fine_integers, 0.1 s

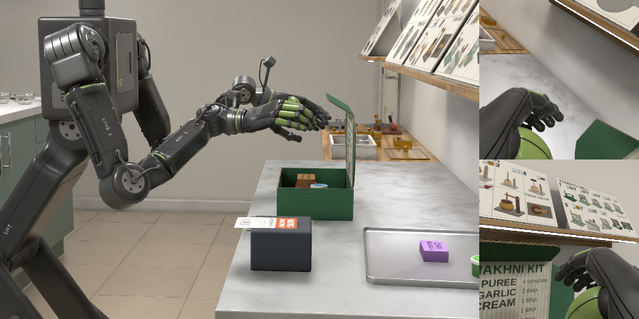R 545 -71 206, 86 15 -50, 49 -55 68, 54, tips 15 15 125, 21 83 126, 4 86 125, -12 84 122, -28 87 109. L 584 203 199, 77 -42 -47, -47 -88 1, 59, tips 15 -10 125, 21 -84 126, 4 -84 125, -12 -85 122, -27 -87 109. Base. Camera 572 -1745 415, -10 98 -17, 99 11 0
54480,-7138,20577,21055,12476,13273,5407,1498,1523,12478,2130,8303,12582,410,8556,12517,-1211,8366,12180,-2768,8701,10945,58421,20327,19918,24240,-6040,14439,5912,1525,-1010,12479,2097,-8405,12552,409,-8440,12543,-1241,-8498,12170,-2706,-8696,10908,0,0,0

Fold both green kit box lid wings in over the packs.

55505,-11056,20540,23548,10575,14557,5981,1496,927,12475,2132,8382,12501,407,8538,12511,-1264,8513,12186,-2756,8720,10950,59636,19799,19678,24541,-5714,14550,5949,1534,-982,12479,2099,-8422,12553,403,-8488,12539,-1244,-8482,12169,-2707,-8700,10906,6,11,-1
